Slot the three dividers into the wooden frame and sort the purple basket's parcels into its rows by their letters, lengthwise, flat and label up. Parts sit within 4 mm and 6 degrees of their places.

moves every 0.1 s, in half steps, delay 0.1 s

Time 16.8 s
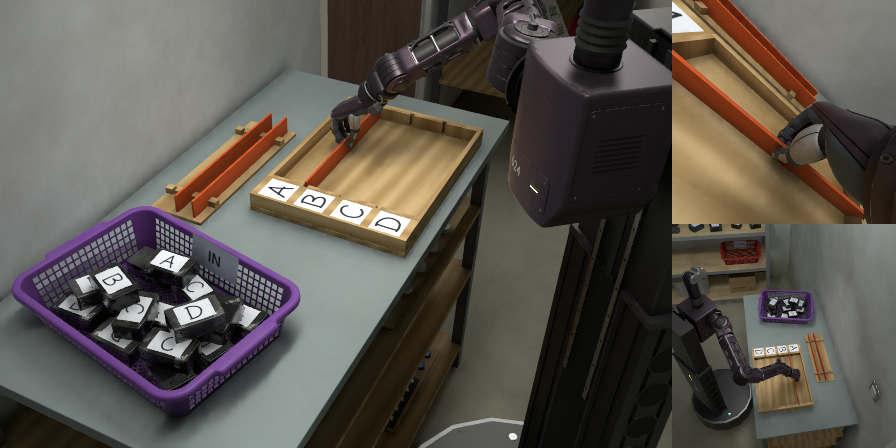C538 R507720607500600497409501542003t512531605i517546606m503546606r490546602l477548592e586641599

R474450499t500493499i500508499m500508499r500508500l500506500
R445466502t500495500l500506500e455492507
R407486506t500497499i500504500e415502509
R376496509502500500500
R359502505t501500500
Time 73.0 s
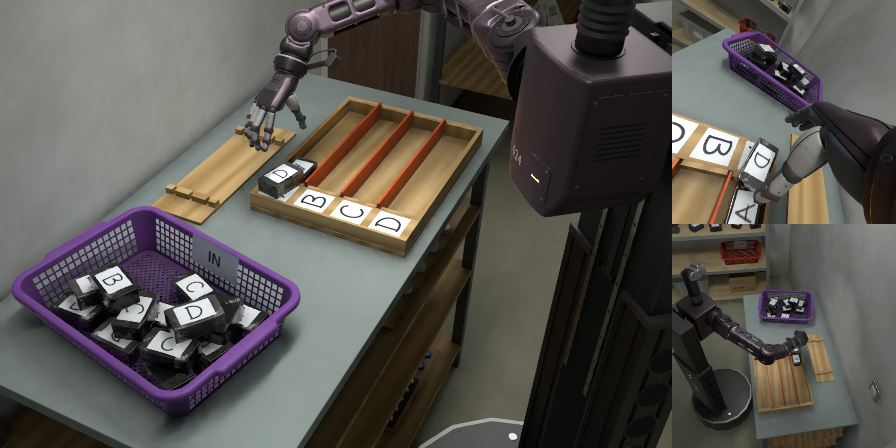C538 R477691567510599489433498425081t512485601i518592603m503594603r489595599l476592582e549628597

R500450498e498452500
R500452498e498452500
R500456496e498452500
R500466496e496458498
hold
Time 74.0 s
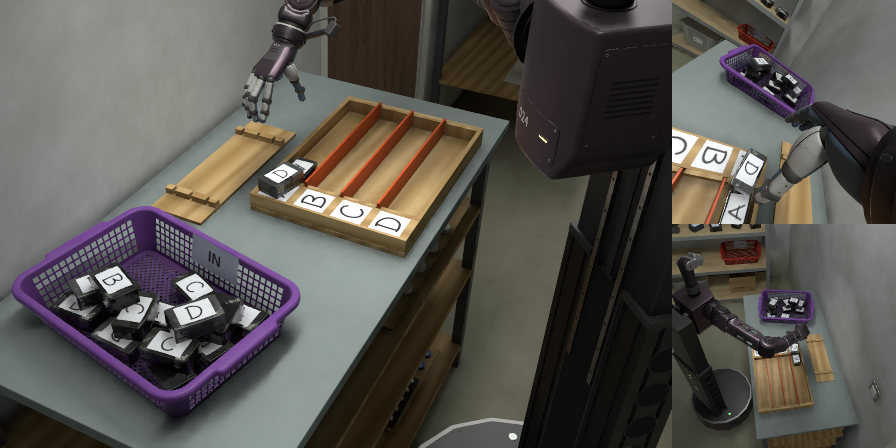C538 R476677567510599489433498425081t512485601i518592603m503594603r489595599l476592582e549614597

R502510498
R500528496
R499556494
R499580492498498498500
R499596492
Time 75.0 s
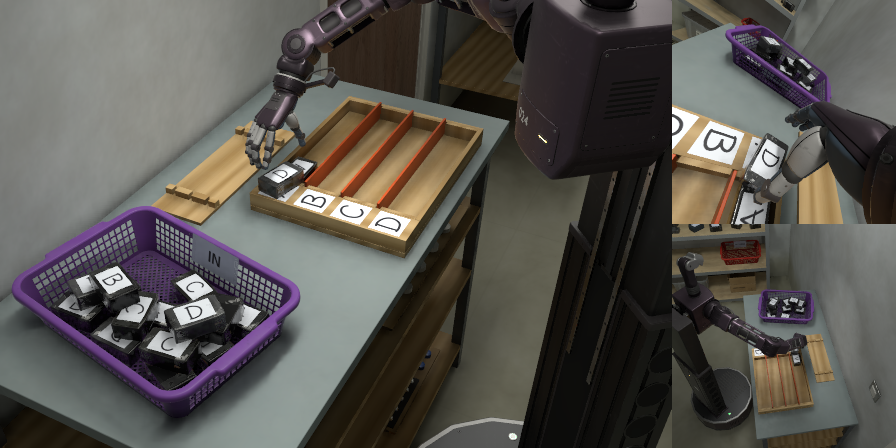C538 R476703565511599488435498424081t512485601i518592603m503594603r489595599l476592582e540624593

hold
hold
hold
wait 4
R500516500502500502500
R500534500
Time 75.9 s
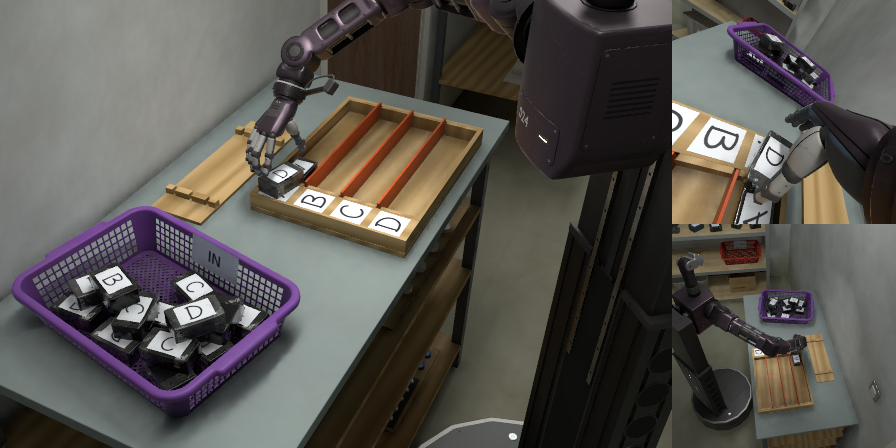C538 R476705565511599488435498424081t512485601i518592603m503594603r489595599l476592582e540625592

R500546500
R500542500
R500526498
hold
hold
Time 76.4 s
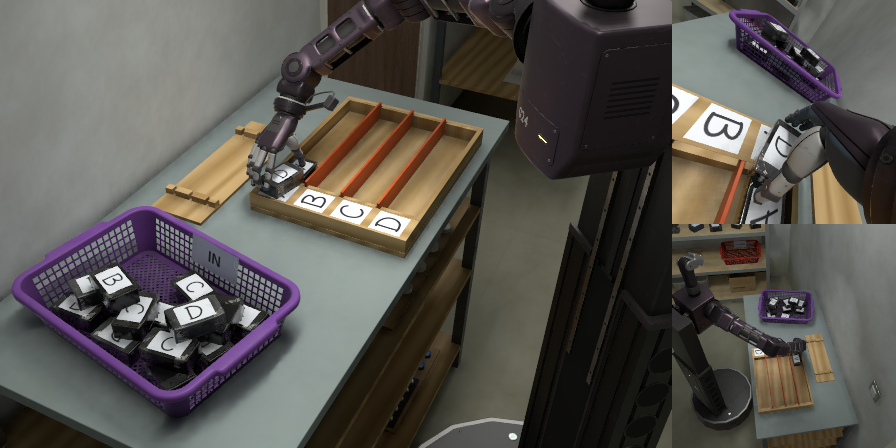C538 R476714565510599489435498424081t512485601i518592603m503594603r489595599l476592582e538630590

hold
Rt500505502i500493502m500495502r500495503l500495504
hold
Rt500505502m500496502r500495502
Ri500503499m500497501r500494501l501497502
Rt500498499m500497501r500495500
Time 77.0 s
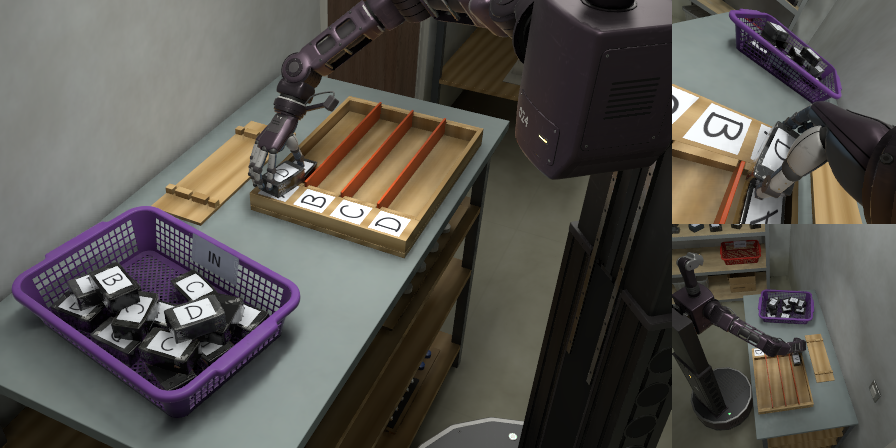C538 R476713565510599489435498424081t513488602i518583606m503590605r489591602l476588586e538630590

Rm500494500r500495500
Rr500495500l500497502
Rm500495500r500495500l500497502
Rm500495500r500495500l500497502
Rm500494500r500495500l500496502
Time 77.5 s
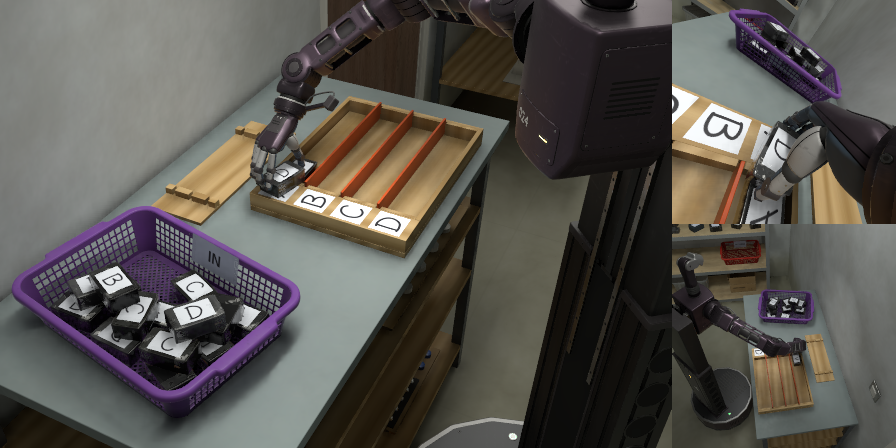C538 R476713565510599489435498424081t513487602i518585606m503583605r489582602l477584588e538630590

Rt500499500m500495500r500495500l500496502
Rm500495500r500495500
Rt500504501i500501500m500500501r501500500
Rt500511503i500497501m500499500r500501500
Rt499517504i500494502m500498500
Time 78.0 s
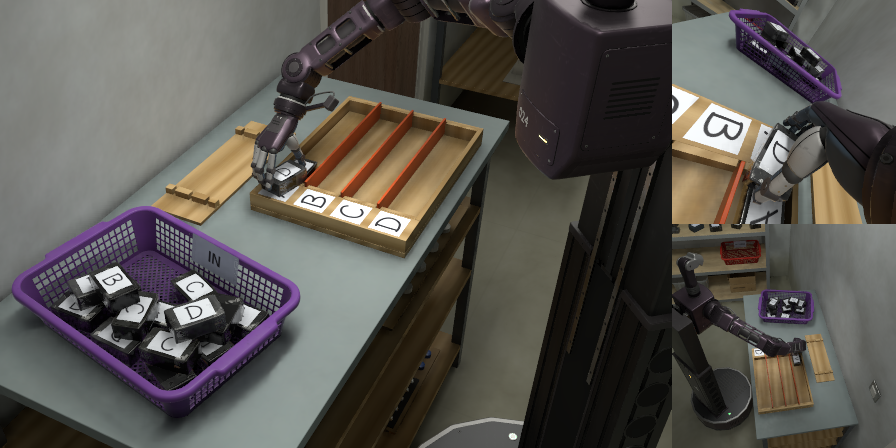C538 R476713565510599489435498424081t513485601i518586605m503578605r489577602l477579590e537630590

Rt499514503i500493502m500495500r500497500
R500490498m500492500l500499500
R500470498t498516504i500492500m500487499r501495501l500495502
R500450498
R502438498
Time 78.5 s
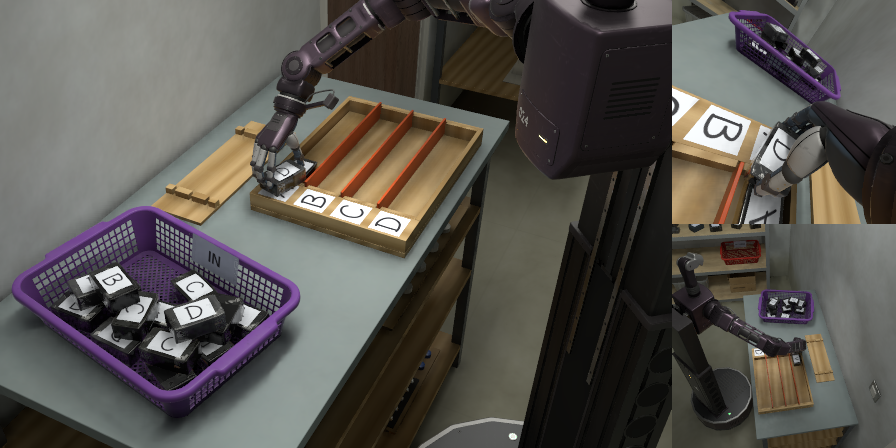C538 R476712565510599489435498424078t514489603i518581607m503579605r489580602l477577591e538629590

R502446496i500497500m501490499
R502468498
hold
hold
hold
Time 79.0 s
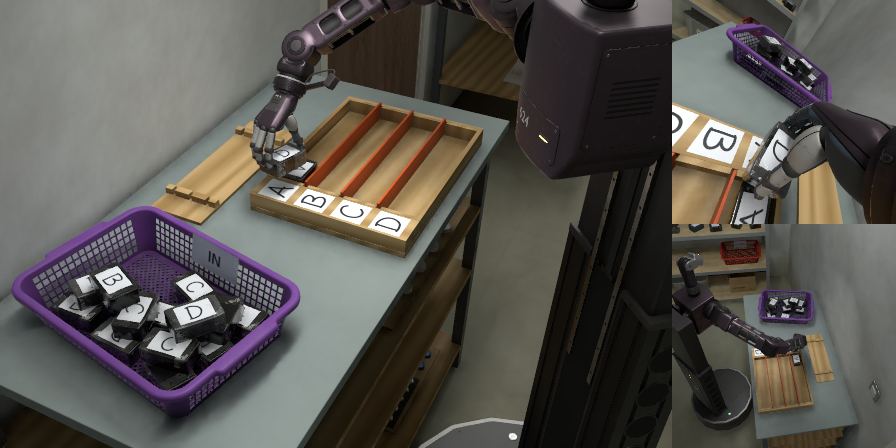C538 R476702565510599489435498424078t513488603i518579606m504578605r489579603l477574592e541624593

hold
hold
Rt497517504r500498500
R500498496
Re508512501
hold
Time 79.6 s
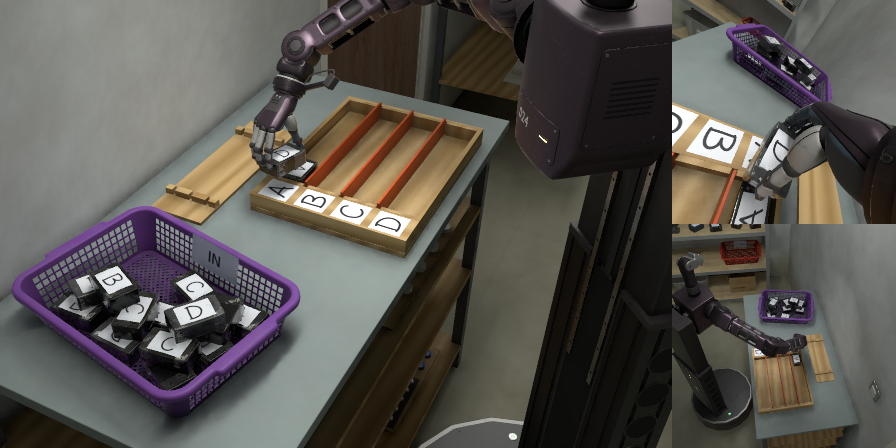C538 R476702565510599489435498424078t512488603i518579606m504578605r489579602l477574592e541624593

Re512524501
Re512524499
R500500498e514528499
Re512528497
Re514532497
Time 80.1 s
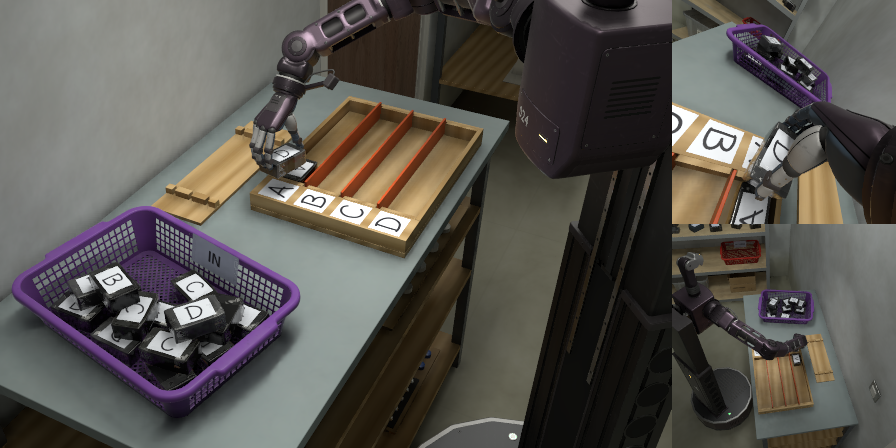C538 R476702565510599489435498424078t512488603i518579606m504578605r489579602l477574592e543628593

Rt499516504i500496501e517534496
Re517540494
Re517546490
Re518552486
Re516558482
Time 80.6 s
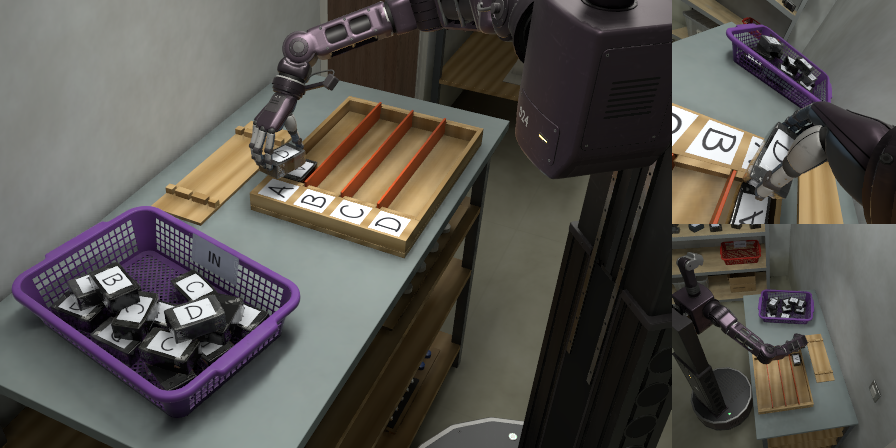C538 R476702565510599489435498424078t512488603i518579606m504578605r489579602l477574592e547637592

Re515562475
R500498498e513566469
Re507558469
R500498498502500500500
R500498498t500515504m500490500r500497500
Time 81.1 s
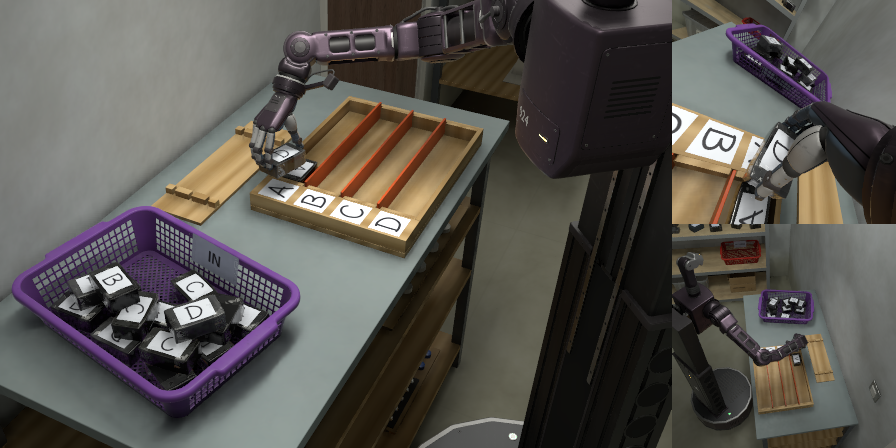C538 R476702565510599489435498424078t512488603i518579606m504578605r489579602l477574592e550651586

hold
hold
R520500500498496502500
R544502503496492504500
R578506504491488507500
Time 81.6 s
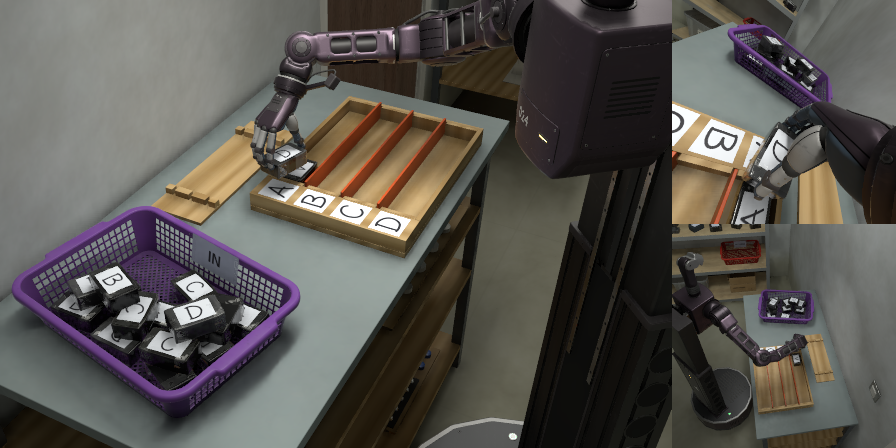C538 R478702565509599489436497423078t514488603i518579606m503578606r489578602l477574592e551652586

R602506501489484507500
R621508493487484507500
R628508487489484507500e614494510
R631506479489486505500t498515503e616492504
R631506474491486505500e615492494
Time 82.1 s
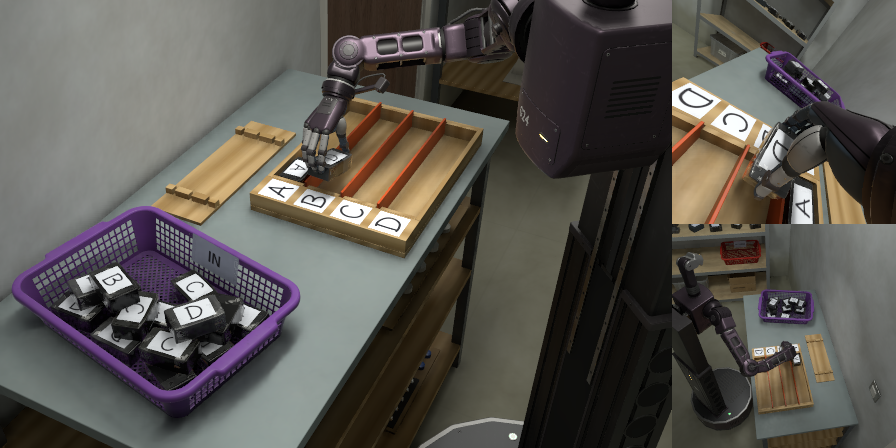C538 R503704565505598481446487417078t514488603i518579606m503578606r489578602l477574592e573652589

R630506467492486503500
R626506465492488503500
R612508467494490501500
R593512474494492501500
R562524480
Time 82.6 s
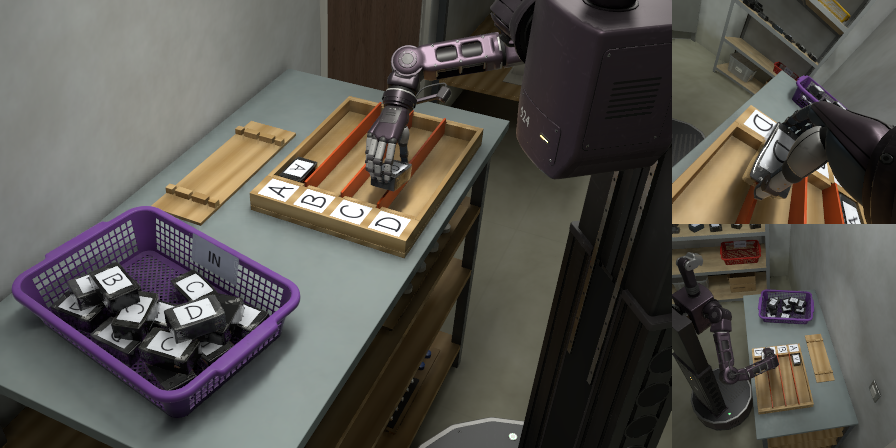C538 R532706558503597476454480414078t513488603i518579606m503578606r489578602l477574592e599651585

R533532487
R511526493
hold
R498502498
Rt497516504r501497500
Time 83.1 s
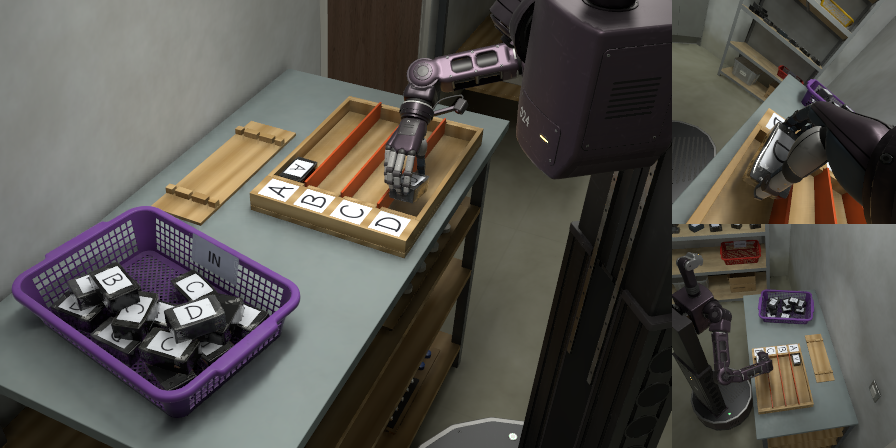C538 R538710556503597474455479413078t513488603i518579606m503578606r489578602l477574592e606652580

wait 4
Rt499515504m500491499
hold
R498500498
hold
hold
R497508494502496498500
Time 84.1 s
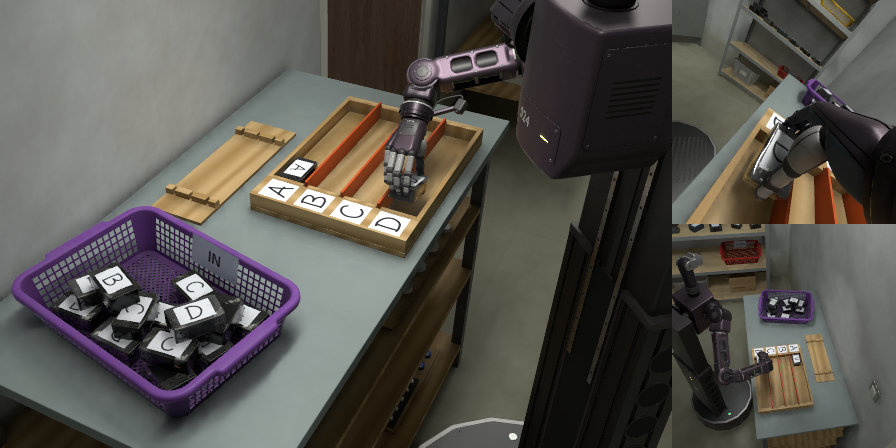C538 R538711556503597474455479413078t512488602i518578607m503577605r490578602l477574592e606652581

R493518489506494497500t500515504r500497500
R493528489506494497500
R497532494
R500532498
R500528498
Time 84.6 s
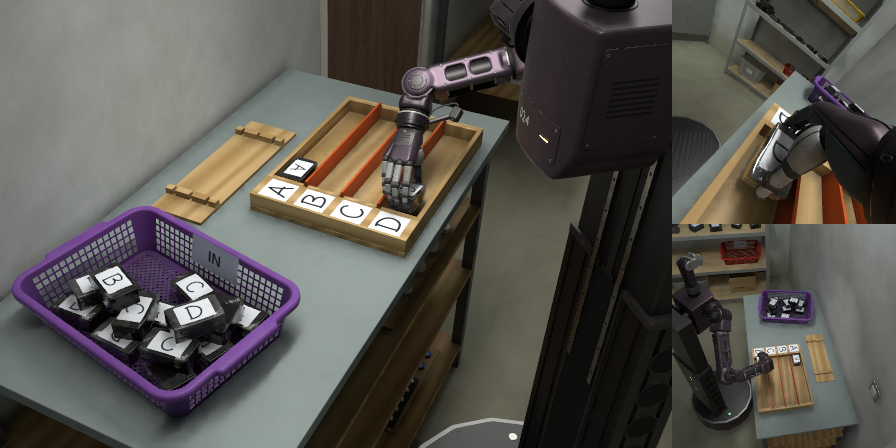C538 R537716555506597477458482411078t513488603i518578607m503577605r489578602l477574592e603654581

R498518498
R498508498
hold
hold
R498502496t499508502i500498500m500496500r500498500
R499504494t501500500i500501500m500499500r500500501
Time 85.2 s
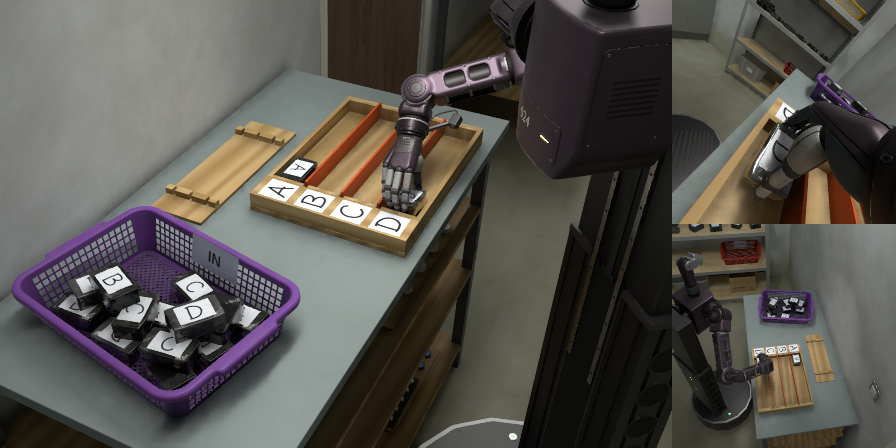C538 R537719555506597478458482411078t514487603i518578607m503577605r489578602l477574592e602656580

R497502492t500498499i500502500m500502500r500502500l500502499
R495500489t500496498i500503500m500504500r500504500l500504499
R495496489t499493496i500511497m500517498r500515498l500509496
R495490489t498494495i500512496m500521497r500515497l500515493
R493474489t499498498i500510496m500524496l500513493
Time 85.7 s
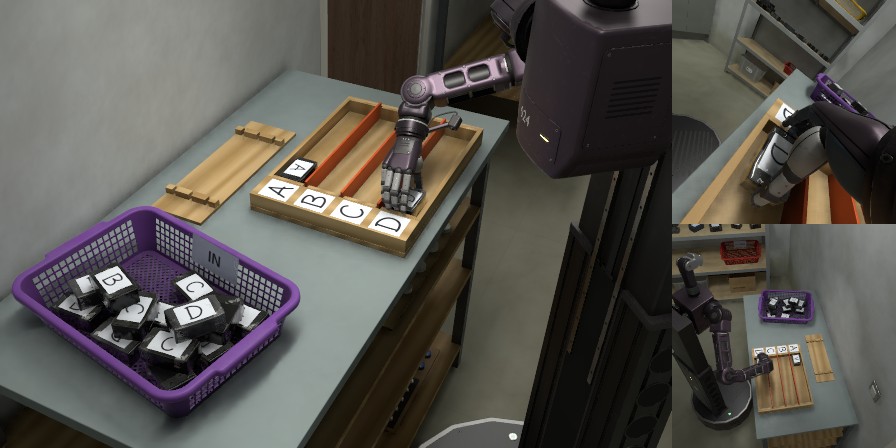C538 R537719554506597477458482411081t514481599i518586605m503583605r489588602l477579590e602656580

R486460484500502500500t501504501m500508497
R468462464502508500500t501505503m500499499e489492511
R444472440504512500500t499505503i500501499m500496501l499503498
R420482415506518501500i500501499
R406484400506522503500t500501500
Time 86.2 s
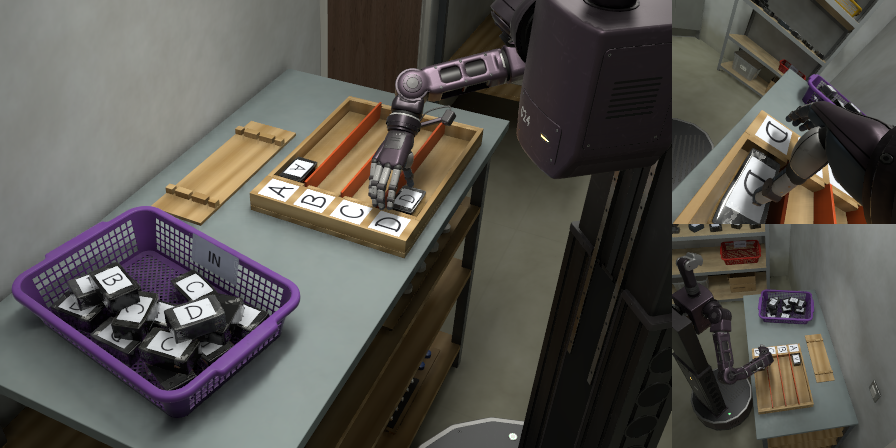C538 R530712546505598479453484413081t513484601i518593602m503595602r489595599l477587586e600655582

R397484391506524503500l499503498
R395484388506524503500e411568465
R397484391508524503500l500503498e405576444
R397484389508524503500l500503498e401580423
R397484389508524501500l499503498e397572411
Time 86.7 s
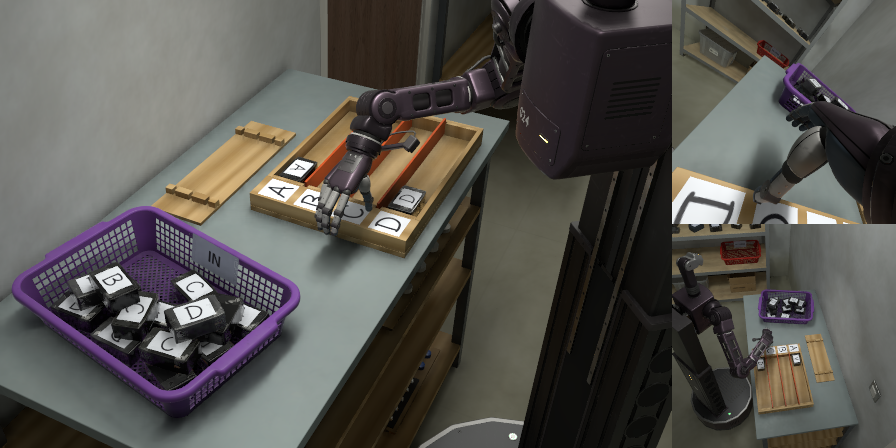C538 R506709521500599484438488423081t513485600i518594601m503595603r489595599l477589585e581668576

R397484391506524501500l499503498e394562398
R395484390506524501500l499503498e390546398
R397484391506522501500l499503498e387526404
R397484389508522501500e388512398
R399486391508524501500l500501499
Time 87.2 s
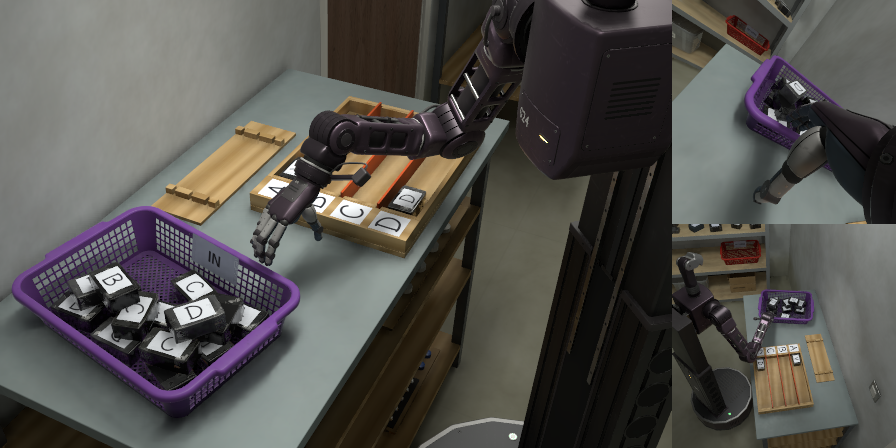C538 R482705497498600490425492435081t513485600i518594601m503595603r489595599l476593583e556681554

R399486389508524499500
R401486391506522499500e403476385
R403484393506522499500l500501499e397454407
R410486400506520499500e399438427
R428490422506516501500e415438443
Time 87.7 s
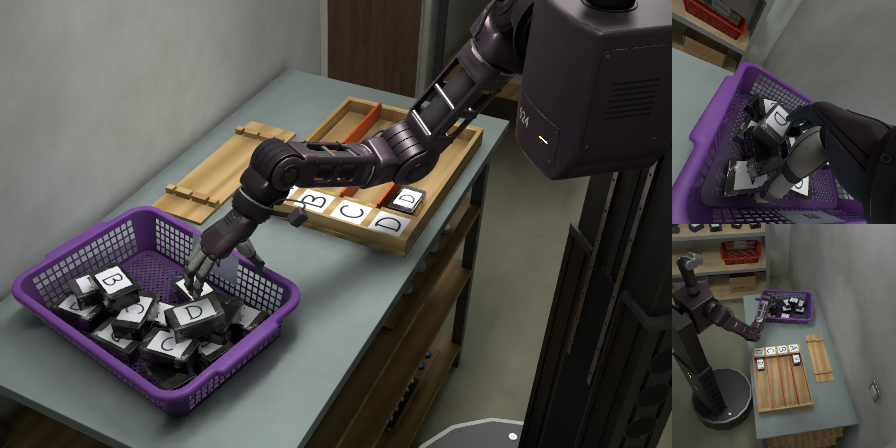C538 R458701472498600497414497449081t513485600i518594601m503595603r489595599l477591584e532677528

R448494444504512500500e442450458
R473498469l499502499e470470477
R491498487
hold
Rl500502499
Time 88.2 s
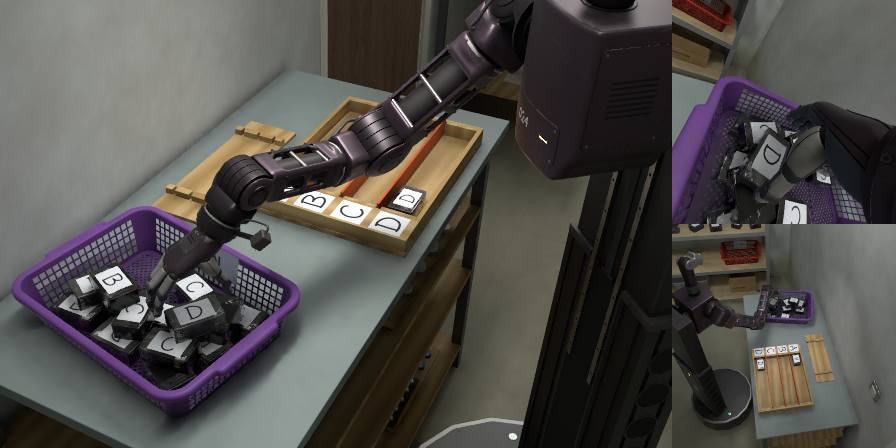C538 R448700462498600499411498455081t513485600i518594601m503595603r489595599l476592583e519667519

hold
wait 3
R504500500
hold
hold
hold
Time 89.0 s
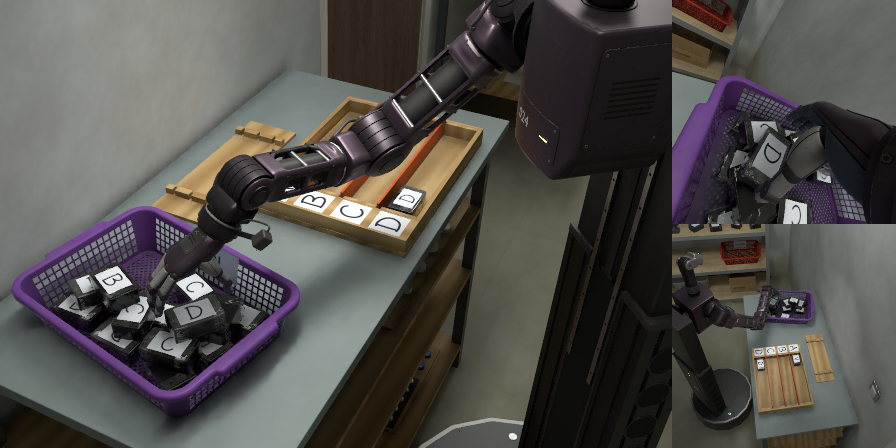C538 R449700462498600499411498455081t513485600i518594601m503595603r489595599l477592583e519667519

R504516498e499500506
R504534498e497500510
R504544498e499502508
R502538498
R502524498
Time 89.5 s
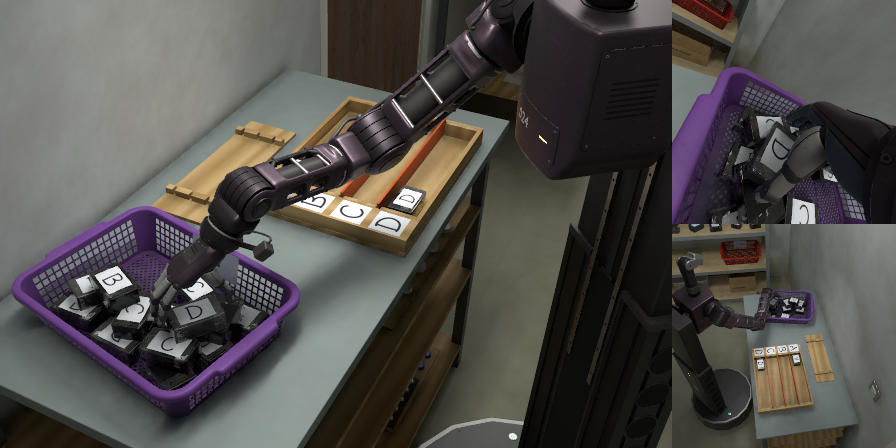C538 R449706463498600499411498455081t513485600i518594601m503595603r489595599l477592583e519667521

hold
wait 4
R502498496
hold
hold
R502498498
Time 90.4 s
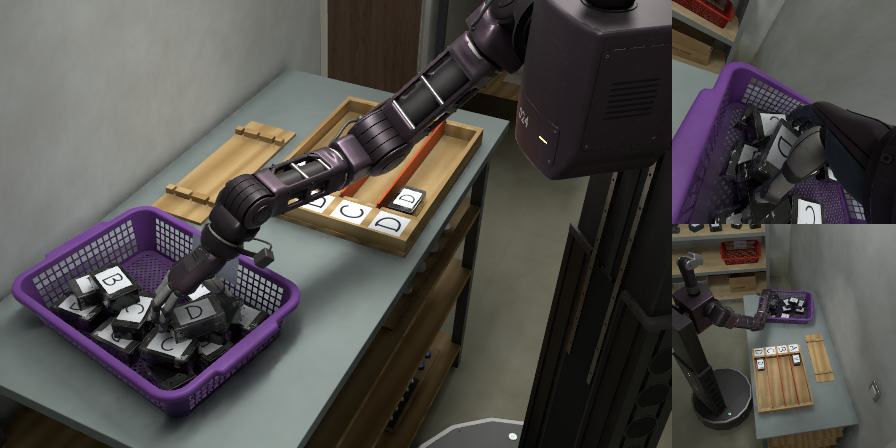C538 R449708462498600499411498455081t513485600i518594601m503595603r489595599l477592583e519667520

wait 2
Rt500504502i500497502m500495502r500496503l500493505
hold
Ri500497502m500495502r500495502
Rt500502502i500496502m500496501r500493501l500496502
Rt500502501i500496502m500496500l500496502
Rt500503501i500496501m500494500r500495500l500495502
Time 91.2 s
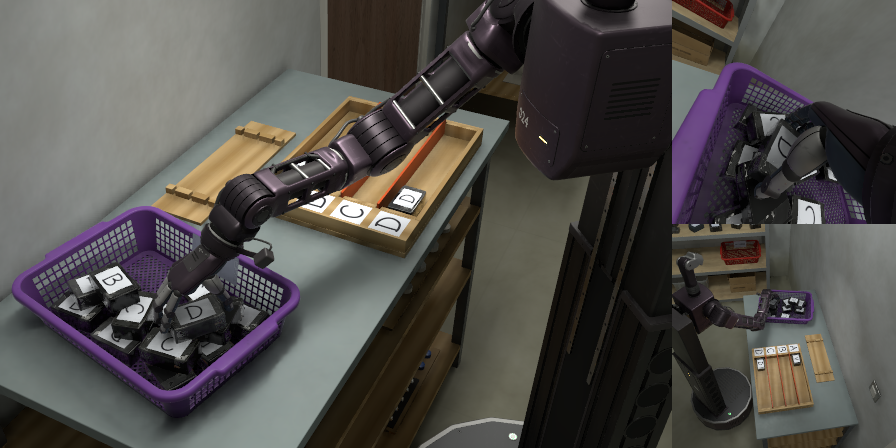C538 R449708462498600499411498455081t513488602i518591603m503589605r489589602l477583588e519667520

Rt500505501i500497501m500494500r500496500l500495502
Rt500505502i500495501m500494501r500496500
Rt499502501i500493500m500499500r500501500l500492501
Ri500494500
Rt499506502i500500501m500499500r500499500l500505498
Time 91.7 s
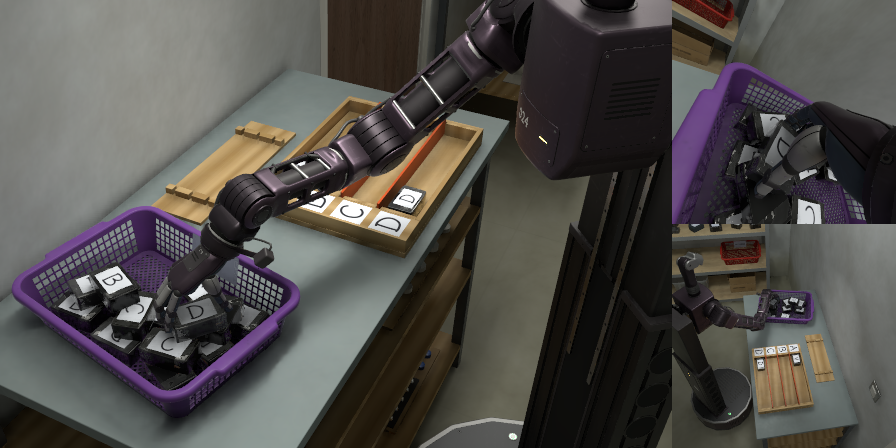C538 R449708462498600499411498455081t513489603i518584605m503584605r489584602l477575592e519667520

Rt500514503i500498501m500497500r500499500
Rt501519504i499493502m500495501r500498500
Ri499490502r500497500l500502500
R502492500t500516503
R502480498
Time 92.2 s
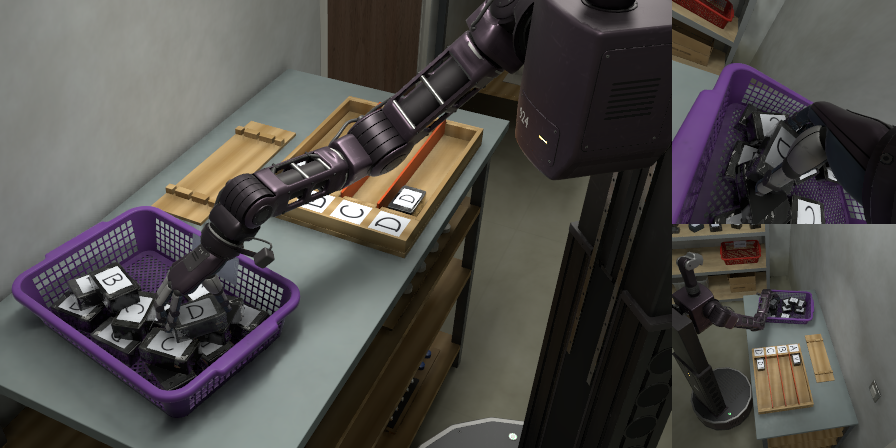C538 R449708462498600499411498455080t513491604i517584606m503583606r489584602l477580590e519667520

R502458498r500497501e487486511
R502436498e476474518
R502428498e474472519
R502436498i500493501r500499500
R502456498
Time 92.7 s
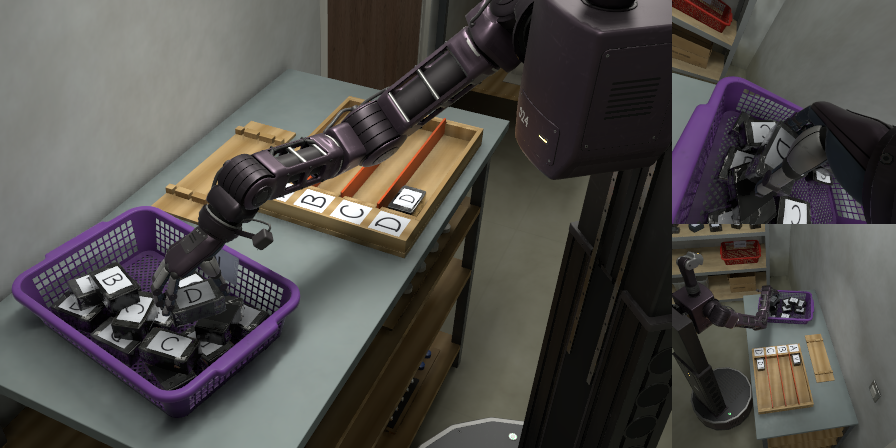C538 R449698462498600499411498455080t513491604i517583606m503582606r489583603l477579590e516664523

hold
hold
hold
R502496498
R502488498e500490500
R502474498e500476500
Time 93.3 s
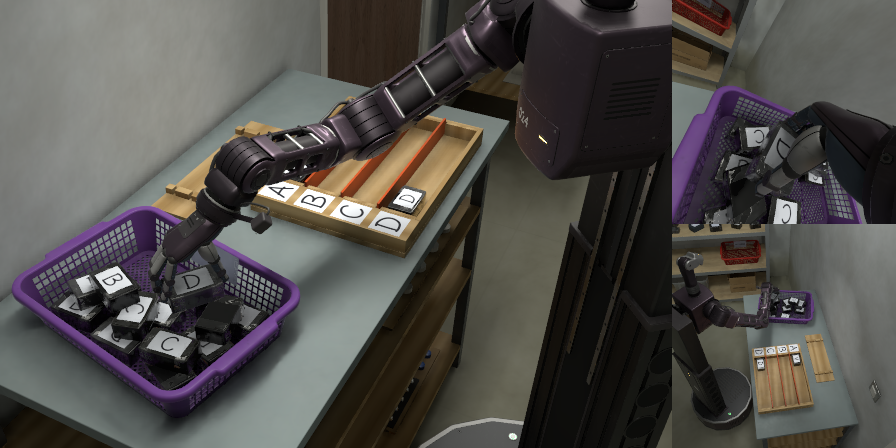C538 R449693462498600499411498455080t513491604i518583606m503582606r489583602l477579590e514662524

R502456498e500460500
R504442498e498450500
R504438498e498446500
R502442498e498448500
R502450498e500450500
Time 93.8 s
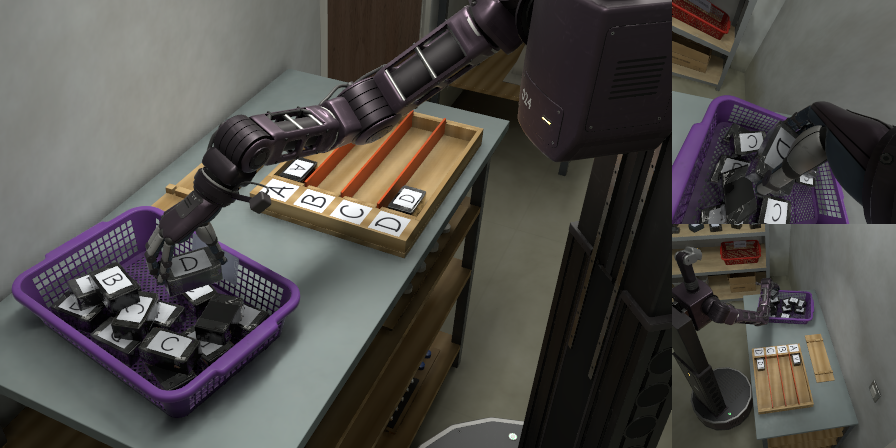C538 R449683462498600499411498455080t513491604i518583606m503582606r489583602l477579590e514654524

R502450498e500450500
R502456498e502452500
R502466498e504460500
Re504478500
hold
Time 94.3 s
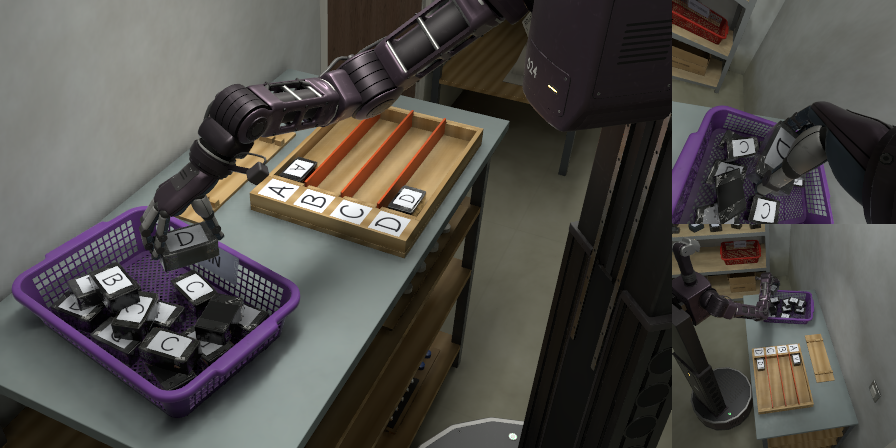C538 R449672462498600499411498455080t513491604i518583606m503582606r489583602l477579590e514642524

hold
hold
hold
hold
Re507510491
Re518520478
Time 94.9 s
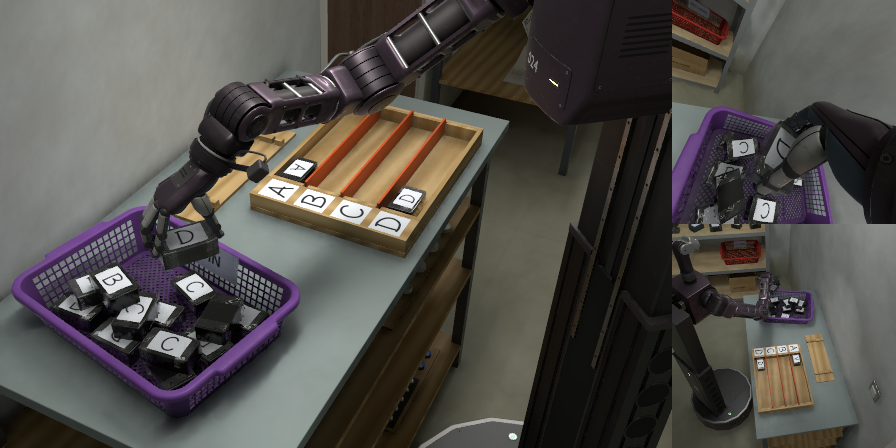C538 R449672462498600499411498455080t513491604i518583606m503582606r489583602l477579590e514642523

Re526526466
Re528524461
R504500498
hold
hold
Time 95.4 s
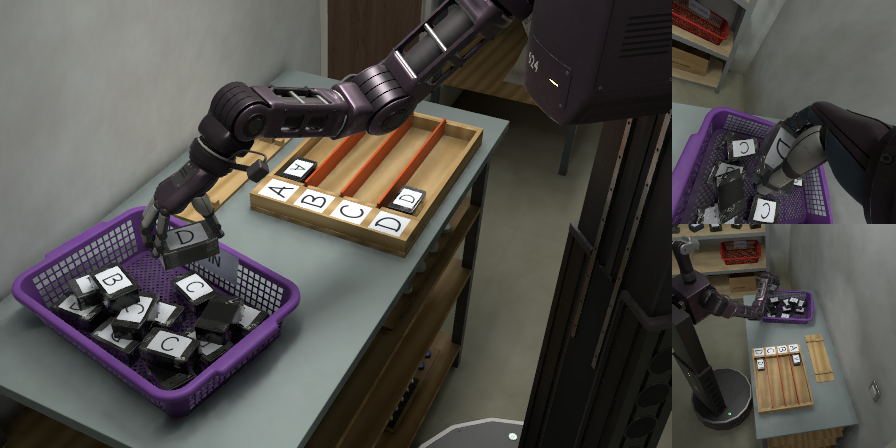C538 R449672462499600499411498455080t513491604i518583606m503582606r489583602l477579590e519646517

hold
R510504521500498502500
R519512546500494504500e512514560
R531524584498488504500t501517503m500497499r500497501e528524599
R543532607498482504500
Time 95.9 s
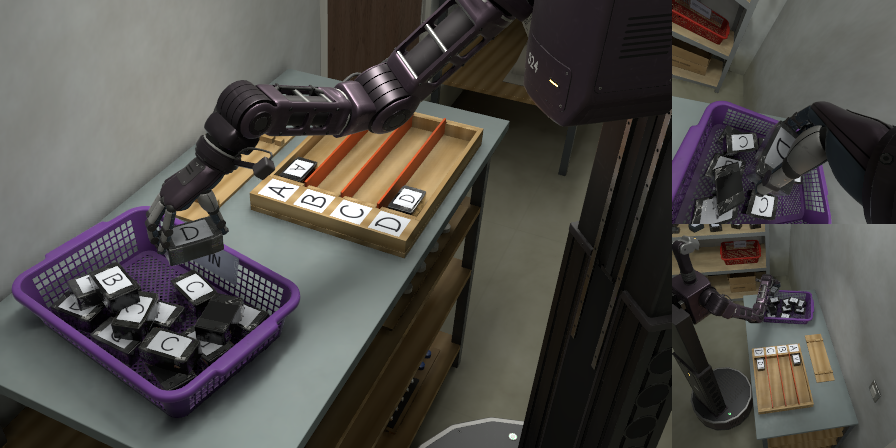C538 R451673467497600499412497453080t513491604i518583606m503583606r489583602l477579590e520648521

R553538624497478506500
R561538627497478506500i500493501r500499500
R567538628495478506500
R571536624495480506500
R576536621495480506500
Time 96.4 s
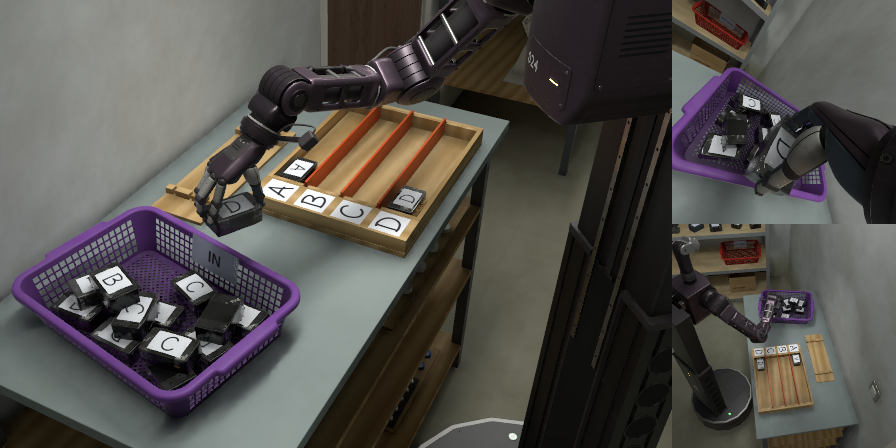C538 R465683499493600494422491438080t514491604i518584606m503583605r489583603l477579590e538651557

R580536619498480504500
R586536618498480504500
R589534612496482504500
R595532607496482504500t499516503m501496501r500498500e576414596
R600530603496482502500e572412580
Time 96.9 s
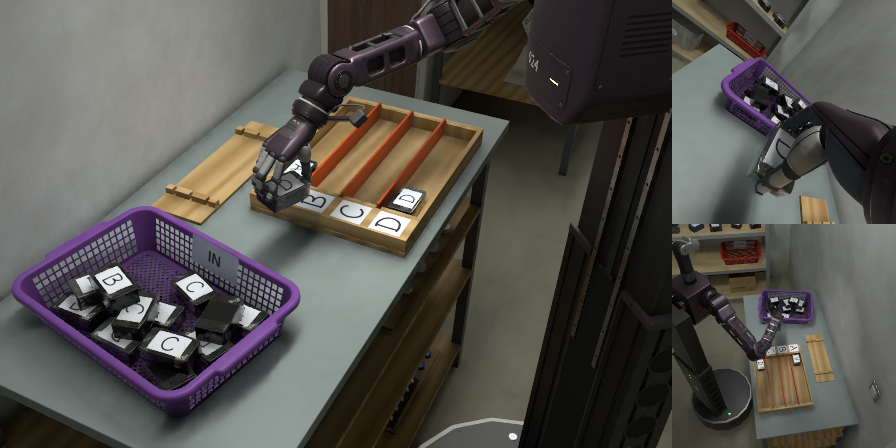C538 R483691524490599490432486428079t514492604i518583606m503583605r489583602l477579590e555641579

R606530598498484502500e567410567
R609530594498486502500e575428548
R613530588498486502500e598464522
R620528587498486502500i500495501m500496500r501497501e623496497
R624526585498486502500e631512478
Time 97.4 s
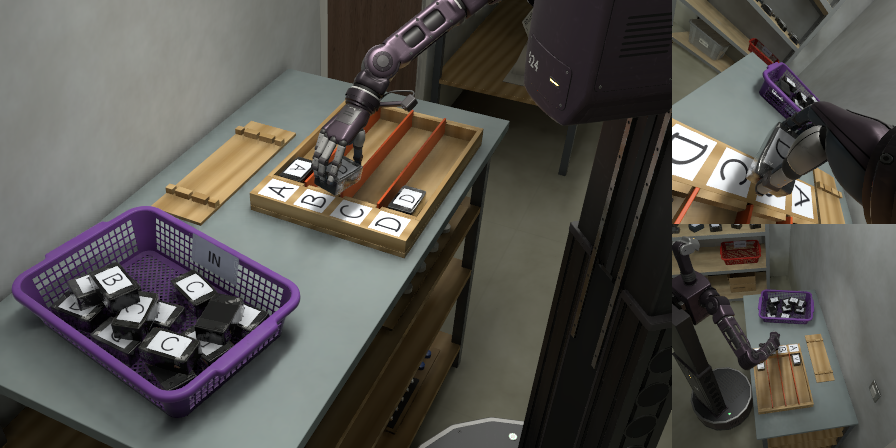C538 R508698547489598486442482421079t513491604i518582606m503583606r489583602l477579590e573624593

R624526583496486502500e618512468
R622528583496486500500r500498500
R620528581496486500500
R613526576498486500500
R604526567496488500500
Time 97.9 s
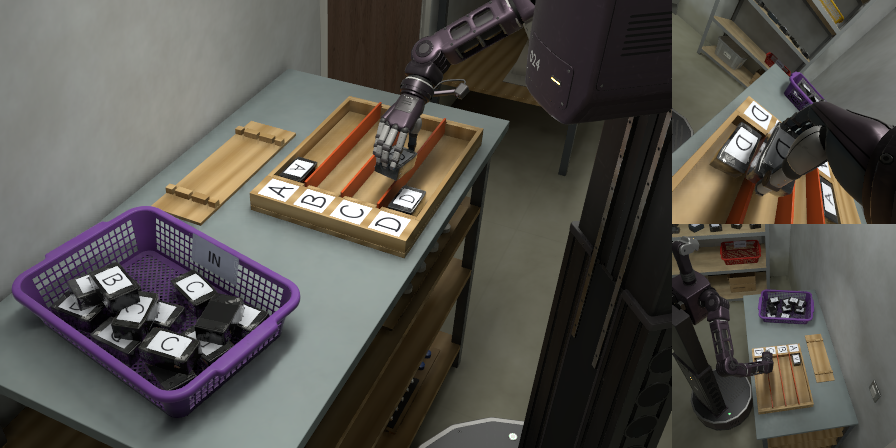C538 R538704569488598482452478415079t513491604i518582606m503583606r489583602l477579590e602625586

R576532546498490500500
R544538525
R517530506e490516497
hold
hold
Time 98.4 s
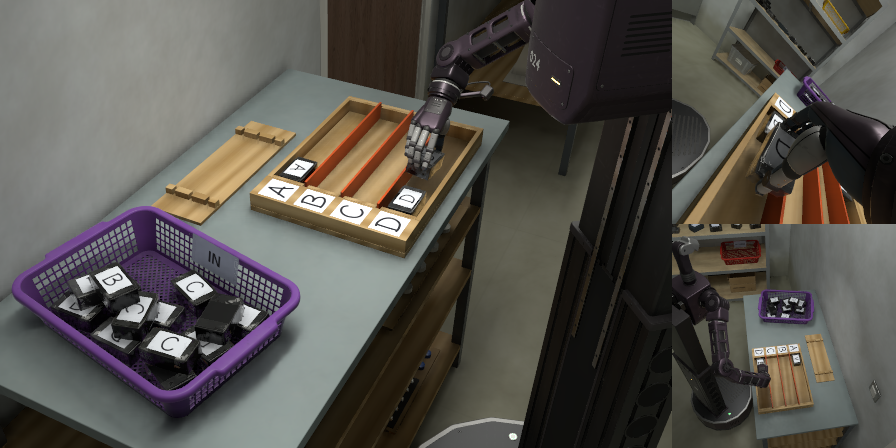C538 R548710576488597480456477413079t513491604i518582606m503583606r489583602l477579590e604628583

hold
hold
hold
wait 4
R496500498
hold
